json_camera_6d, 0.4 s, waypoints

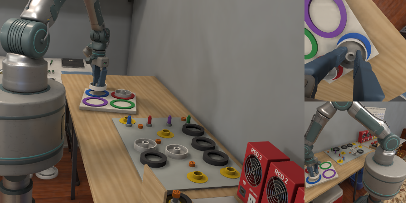R -275 -85 1965, -11 94 33, -63 -32 70, 23. Base. Camera 676, 11 -94 -33
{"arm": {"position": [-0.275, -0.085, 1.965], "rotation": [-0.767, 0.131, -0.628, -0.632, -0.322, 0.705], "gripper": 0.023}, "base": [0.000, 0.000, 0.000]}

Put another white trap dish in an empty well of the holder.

{"arm": {"position": [-0.279, -0.072, 1.977], "rotation": [-0.768, 0.136, -0.626, -0.631, -0.330, 0.702], "gripper": 0.000}, "base": [0.000, 0.000, 0.000]}
